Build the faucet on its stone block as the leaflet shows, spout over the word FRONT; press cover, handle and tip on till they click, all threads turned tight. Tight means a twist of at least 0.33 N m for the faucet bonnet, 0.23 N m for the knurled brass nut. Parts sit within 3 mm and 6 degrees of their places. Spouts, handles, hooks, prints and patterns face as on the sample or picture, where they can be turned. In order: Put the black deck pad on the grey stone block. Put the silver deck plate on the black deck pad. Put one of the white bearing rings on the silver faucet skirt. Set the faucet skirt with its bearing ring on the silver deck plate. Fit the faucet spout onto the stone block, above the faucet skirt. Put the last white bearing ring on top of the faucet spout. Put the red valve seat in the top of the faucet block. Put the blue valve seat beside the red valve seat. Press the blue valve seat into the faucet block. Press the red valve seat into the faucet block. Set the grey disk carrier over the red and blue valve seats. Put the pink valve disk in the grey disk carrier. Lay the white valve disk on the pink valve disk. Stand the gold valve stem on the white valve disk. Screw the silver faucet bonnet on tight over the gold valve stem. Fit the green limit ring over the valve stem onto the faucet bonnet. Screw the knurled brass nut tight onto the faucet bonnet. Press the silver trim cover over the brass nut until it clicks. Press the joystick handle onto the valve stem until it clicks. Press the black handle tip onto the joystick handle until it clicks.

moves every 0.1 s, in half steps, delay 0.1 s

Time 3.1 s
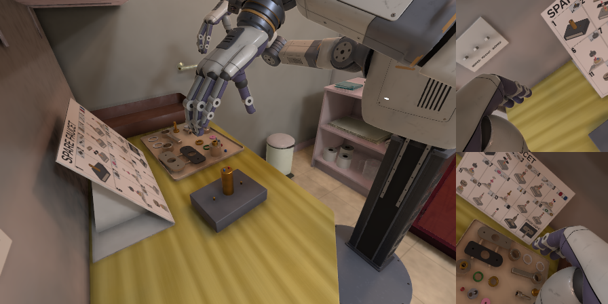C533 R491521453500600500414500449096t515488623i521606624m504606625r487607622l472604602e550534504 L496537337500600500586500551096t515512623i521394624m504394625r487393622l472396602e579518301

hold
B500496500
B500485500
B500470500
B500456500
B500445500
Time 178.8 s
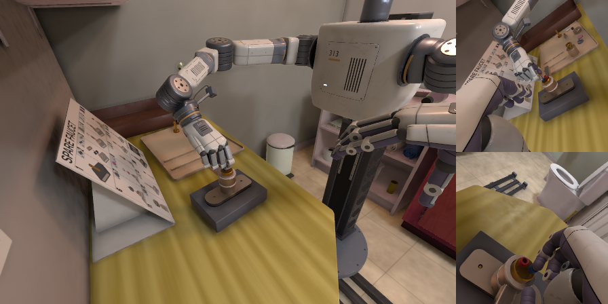C533 R489584363511599500568493427011t518528606i518565606m506543574r490540566l479539559e490527454 L553549309477595522568531434096t515512623i521394624m504394625r487393622l472396602e650543298

R498522502i499501503
Ri499501504
hold
Ri499502505
Ri499503505
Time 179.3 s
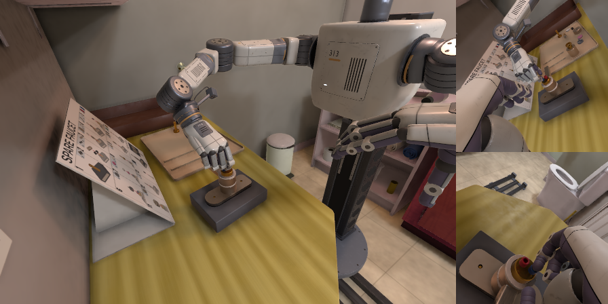C533 R489585363511599499567492427011t518528606i518564606m506543574r490540566l479539559e490528454 L553549309477595522568531434096t515512623i521394624m504394625r487393622l472396602e650543298

R498520502
R498524502
R498528502i499504505e502502498
R498530502 Le500500500
R498532502
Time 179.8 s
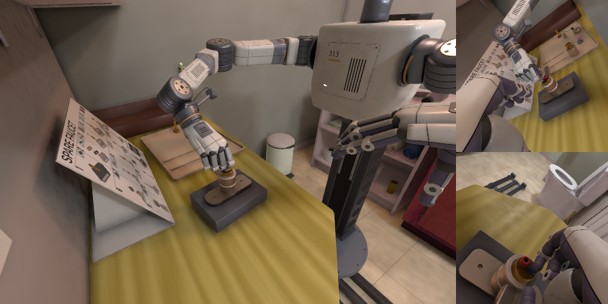C533 R489585363511599499567492427011t518528606i518564606m506543574r490540566l479539559e490528454 L553549309477595522568531434096t515512623i521394624m504394625r487393622l472396602e650543298

Ri498505506
Ri498506506
Ri498507507
hold
R498528504i498508507
R498516504i498509508
R496502504i497509508
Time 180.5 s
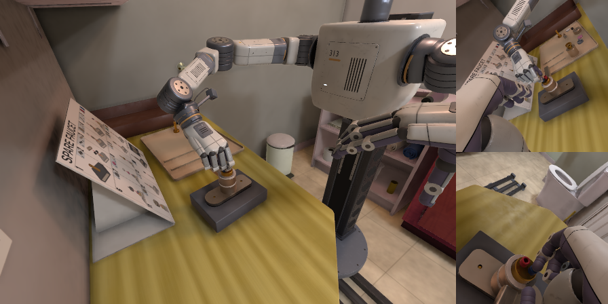C533 R490585362511599499567491427011t518528606i518564606m506543574r490540566l479539559e490527454 L553549309477595522568531434096t515512623i521394624m504394625r487393622l472396602e650543298

R498492504
R502488502i498508506
R512490507i498507503
R523496515i499503500
R519502515i501497497
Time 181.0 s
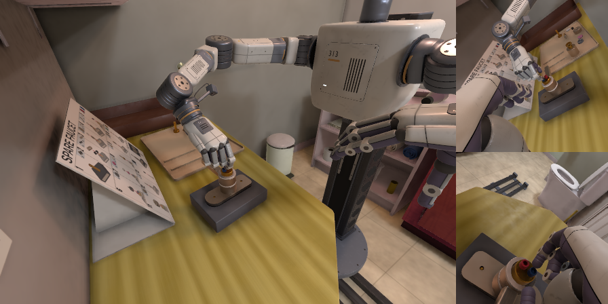C533 R491583364511599500568493427016t518528606i516573613m506543574r490540566l479539559e490525456 L553549309478595522568531434096t515512623i521394624m504394625r487393622l472396602e650543298

R510508510i502493495
R500516502i502493495
R498524500i502492495
R498528502i501492496
R496530506i501493498
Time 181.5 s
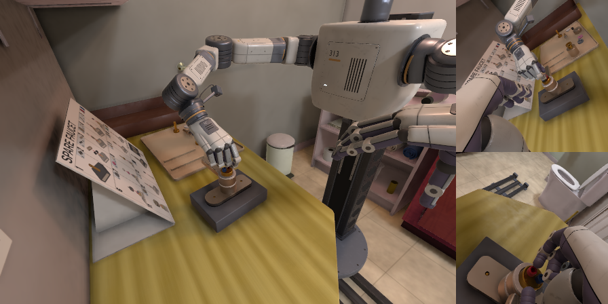C533 R493584364511599500568493427013t518528606i517569607m506543574r490540566l479539559e489525457 L553549309477595522568531434096t515512623i521394624m504394625r487393622l472396602e650543298

R494532506i501493500
R494530504
hold
R496514504
Ri500498502
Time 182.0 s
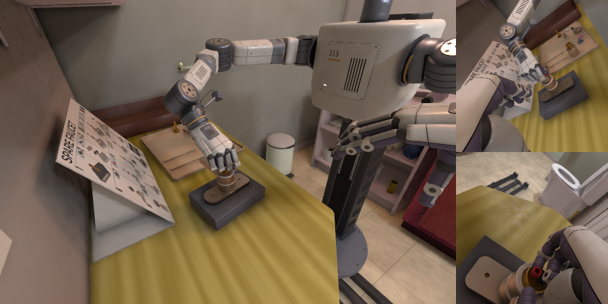C533 R493588365511599500567493427010t518528606i518563605m506543574r490540566l479539559e489528457 L553549309477595522568531434096t515512623i521394624m504394625r487393622l472396602e650543298

Ri499499503
Ri499500504
R496510504
R496504502i499501504
R496494502i499502504
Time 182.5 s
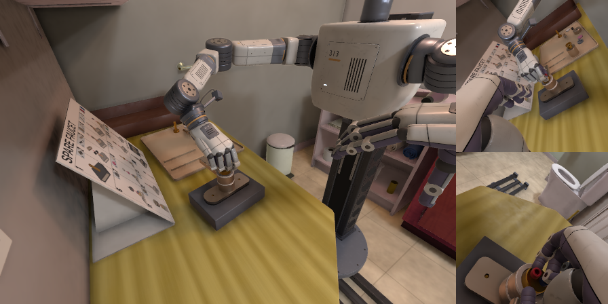C533 R493587365511599500567493427010t518528606i518563606m506543574r490540566l479539559e489528457 L553549309477595522568531434096t515512623i521394624m504394625r487393622l472396602e650543298

R496480500e502480500
R494474506i499502502
R491478514
R491490518
R493498512i500499499
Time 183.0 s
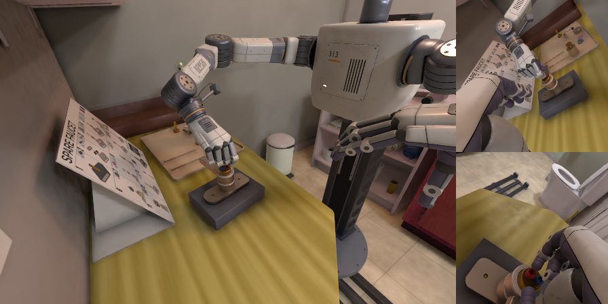C533 R492583366510599500568493427013t518528606i517568611m506543574r490540566l479539559e489525458 L553549309477595522568531434096t515512623i521394624m504394625r487393622l472396602e650543298

Ri500497498
Ri501496497
Ri501496497
Ri501496497
hold
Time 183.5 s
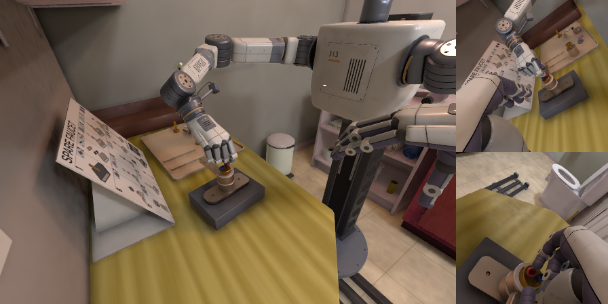C533 R491583367510599500568493427012t518528606i517566608m506543574r490540566l479539559e489524459 L553549309477595522568531434096t515512623i521394624m504394625r487393622l472396602e650543298

R500500498i500499500
R502498496i500501501
R502494496
R500490498
R498490500
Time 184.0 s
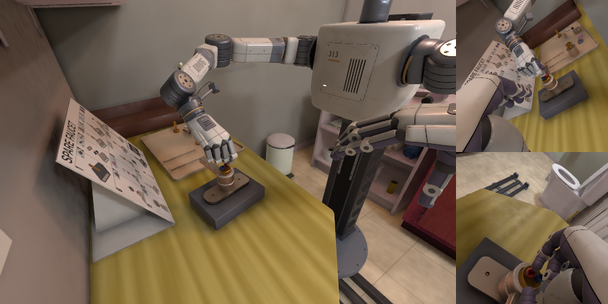C533 R491582367511599500568493427012t518528606i518565608m506543574r490540566l479539559e489524459 L553549309478595522568531434096t515512623i521394624m504394625r487393622l472396602e650543298

R496494502
R496500506
R494502508
hold
hold
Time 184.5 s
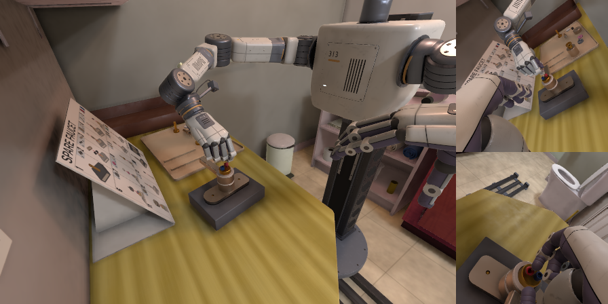C533 R490582368510599500568493427012t518528606i518566608m506543574r490540566l479539559e489524460 L553549309477595522568531434096t515512623i521394624m504394625r487393622l472396602e650543298

hold
R498504498
R498508498
R498512500
R500510500
R500508500
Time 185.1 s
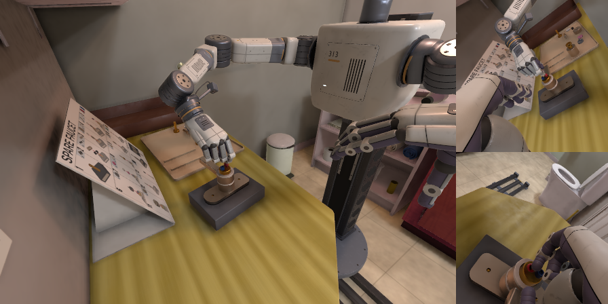C533 R490583368510599500568493427012t518528606i518566608m506543574r490540566l479539559e489525460 L553549309478595522568531434096t515512623i521394624m504394625r487393622l472396602e650543298

R502506498
R502506496
R504506496
Ri499501501
Ri499502501
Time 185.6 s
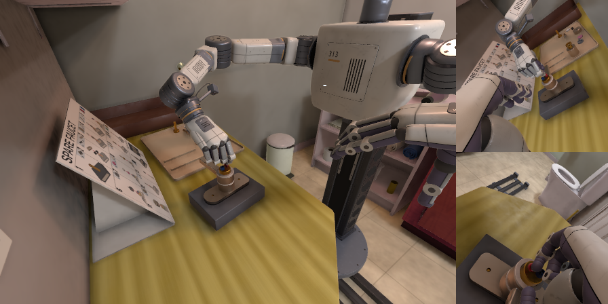C533 R490584368511599500568493427011t518528606i518564607m506543574r490540566l479539559e489526459 L553549309477595522568531434096t515512623i521394624m504394625r487393622l472396602e650543298

Ri499503502
Ri499504502
hold
R500506498
Ri499505503
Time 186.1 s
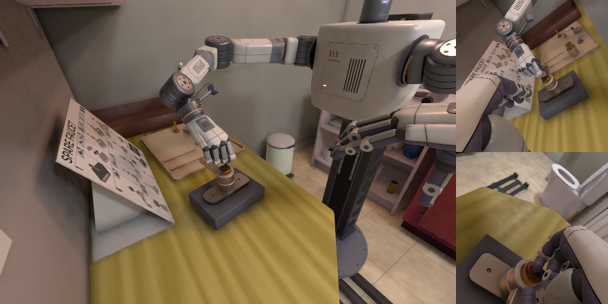C533 R490584368511599500568493427011t518528606i518564607m506543574r490540566l479539559e489526459 L553549309477595522568531434096t515512623i521394624m504394625r487393622l472396602e650543298

R502508496
R504508494i498505503
Ri498506503
hold
Ri498506504
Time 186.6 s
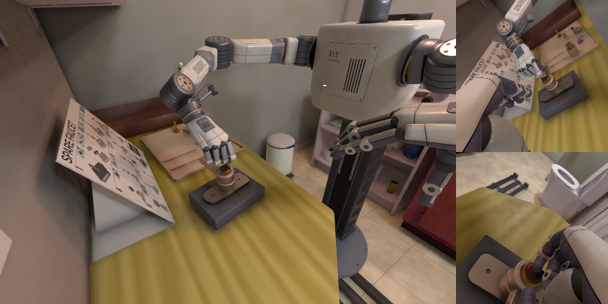C533 R491584367511599500568493427011t518528606i518564607m506543574r490540566l479539559e489526459 L553549309477595522568531434096t515512623i521394624m504394625r487393622l472396602e650543298

Ri498506504
hold
Ri498506503
R502512498
R502514498
R500518498
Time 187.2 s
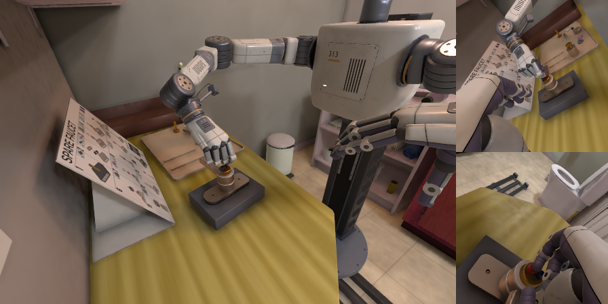C533 R491584367511599500567492427011t518528606i518565607m506543574r490540566l479539559e489526459 L553549309477595522568531434096t515512623i521394624m504394625r487393622l472396602e650543298

R500520498
R500522498
R500524498i498507505
hold
hold
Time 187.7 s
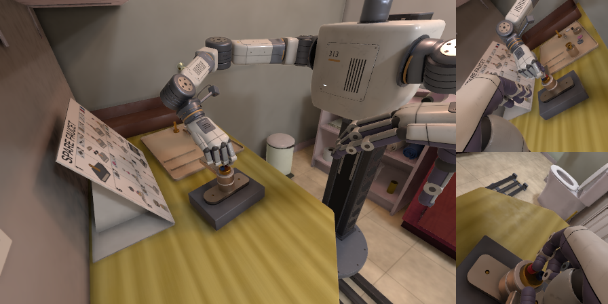C533 R491585367511599499567492427011t518528606i518565606m506543574r490540566l479539559e489527459 L553549309477595522568531434096t515512623i521394624m504394625r487393622l472396602e650543298

R498528500i498508506
R498532500
R498534500i497509507
R498536502e500508494
R498536502i497509508e500506494
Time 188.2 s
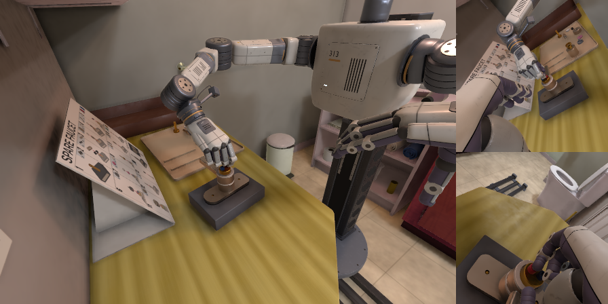C533 R491585367511599498567491427011t518528606i518565606m506543574r490540566l479539559e489527459 L553549309477595521568531434096t515512623i521394624m504394625r487393622l472396602e650543298

Ri497510508e500506494
hold
Ri497510509
hold
R498526502
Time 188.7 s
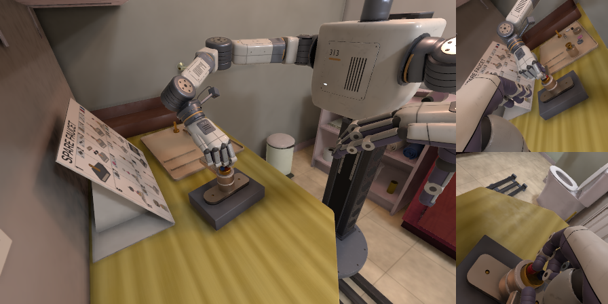C533 R491585367511599498567491427011t518528606i518565606m506543574r490540566l479539559e489527459 L553549309477595521568531434096t515512623i521394624m504394625r487393622l472396602e650542298

R498514502
R498498502
R498484502i497510507
R500470500
R500460500i499505501e502472500
